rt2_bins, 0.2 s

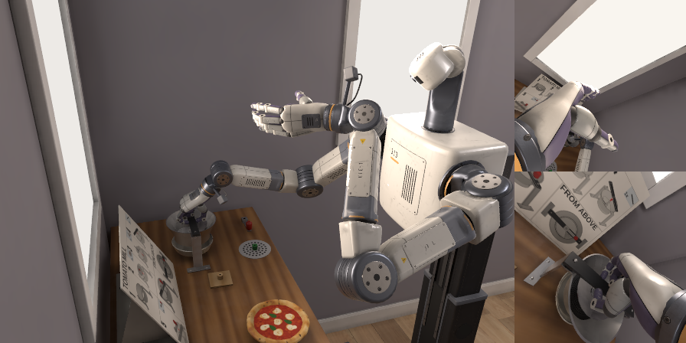R 639 -456 130, 1 -22 -97, 100 3 1, 12, tips 18 28 107, 17 65 108, 6 45 62, -10 43 56, -22 41 51. L 463 -57 670, 20 -98 4, -97 -19 17, 96, tips 15 12 123, 21 -106 124, 4 -106 125, -13 -107 122, -28 -104 102. Camera 792 916 965, -25 -87 -42, -96 27 0

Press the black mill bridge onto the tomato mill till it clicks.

0 128 128 126 128 128 128 255 128 127 128 128 129 128 128 128 128 128 128 128 128 128 128 128 128 128 128 128 128 0 128 128 128 128 128 128 128 128 128 128 128 128 128 128 128
